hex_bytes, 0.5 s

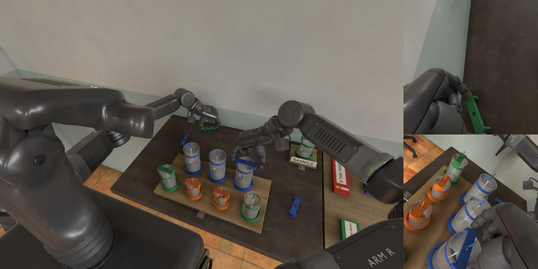R 116 517 424, -3 100 -8, -92 0 40, 53, tips 15 0 124, 15 93 126, 6 44 68, -10 41 60, -22 40 54. L 4 635 742, -2 98 19, -99 0 -12, 38, tips 15 -9 124, 15 -81 125, 6 -44 73, -10 -41 65, -21 -39 59. Base. Camera 652, -4 68 74, 100 6 0

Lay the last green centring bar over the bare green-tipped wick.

8596E15EB83D8025017048008008008008008008007EE82F8027F881F7F88018188237EE5F6812805873C478017EE80080180D8018007FE7C98018017CC7FB7FF7E3800800800
